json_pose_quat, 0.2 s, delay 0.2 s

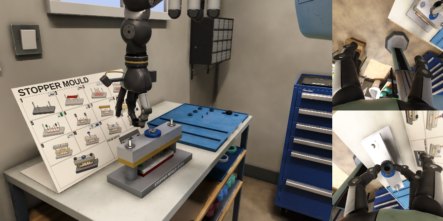R 535 -2 177, 2 -2 -100, 69 -73 3, 26, tips 0 -24 145, 23 78 145, 0 20 146, -23 79 144. L 372 242 445, 0 0 -100, 0 -100 0, 126, tips 0 76 145, 23 -74 147, 0 -74 147, -23 -74 147. Base. Camera 355 640 418, 15 -94 -31, -99 -15 1
{"right": {"position": [0.535, -0.002, 0.177], "rotation": [0.014, 0.929, 0.369, 0.006], "gripper": 0.026, "thumb": [0.000, -0.024, 0.145], "index": [0.023, 0.078, 0.145], "middle": [0.000, 0.020, 0.146], "ring": [-0.023, 0.079, 0.144]}, "left": {"position": [0.372, 0.242, 0.445], "rotation": [0.000, 1.000, 0.000, -0.001], "gripper": 0.126, "thumb": [0.000, 0.076, 0.145], "index": [0.023, -0.074, 0.147], "middle": [0.000, -0.074, 0.147], "ring": [-0.023, -0.074, 0.147]}, "base": [0.000, 0.000, 0.000]}

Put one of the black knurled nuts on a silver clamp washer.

{"right": {"position": [0.536, 0.042, 0.179], "rotation": [0.015, 0.907, 0.421, 0.004], "gripper": 0.011, "thumb": [0.000, -0.011, 0.141], "middle": [0.000, 0.002, 0.139]}, "left": {"position": [0.372, 0.242, 0.446], "rotation": [0.001, 1.000, 0.000, -0.001]}}
